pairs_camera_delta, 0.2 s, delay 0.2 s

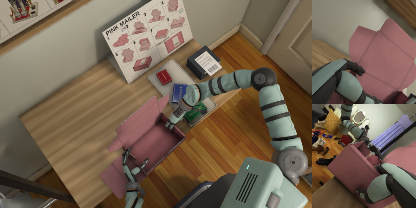R 72 100 1392, -19 51 84, -73 49 -47, 4, tips 14 33 102, 20 49 104, 4 50 104. L -76 219 1299, 53 -75 38, 83 55 -7, 70, tips 16 1 105, 18 -81 105, 7 -82 105. Base. Camera 2222, 0 -37 -93

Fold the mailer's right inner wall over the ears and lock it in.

R: position x=+0 y=-1 z=-1 rotation rx=-0.8 ry=-0.7 rz=+0.1 grip=-4 thumb thumb_x=+3 thumb_y=+22 thumb_z=-11 index index_x=-3 index_y=-15 index_z=-7 middle middle_x=+0 middle_y=-8 middle_z=-4 | L: position x=+0 y=-4 z=-9 rotation rx=-0.1 ry=+0.5 rz=-0.3 grip=+1 thumb thumb_x=-3 thumb_y=+0 thumb_z=-1 index index_x=+0 index_y=+1 index_z=+0 middle middle_x=-3 middle_y=+1 middle_z=+0 | base forward=+0 left=+0 turn_left=+0.0
